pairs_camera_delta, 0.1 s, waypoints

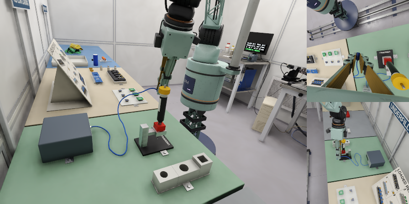R 33 -57 650, -17 72 67, 8 69 -72, 14. Camera 394, 10 -90 -42

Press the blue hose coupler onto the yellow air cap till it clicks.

position x=+14 y=-43 z=-82 rotation rx=-2.5 ry=-6.3 rz=+34.4 grip=-14
